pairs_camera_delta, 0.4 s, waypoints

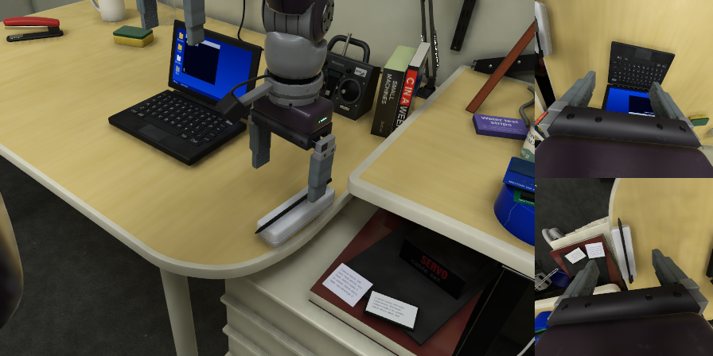R 28 -7 610, -2 78 63, -72 -45 53, 94. L -151 -238 692, -3 78 62, -79 -39 46, 94. Camera 482, 2 -78 -62

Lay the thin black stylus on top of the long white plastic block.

R: position x=-20 y=-19 z=-49 rotation rx=-0.4 ry=-0.1 rz=+0.2 grip=-1 | L: position x=+0 y=+0 z=+0 rotation rx=+0.1 ry=+0.0 rz=+0.0
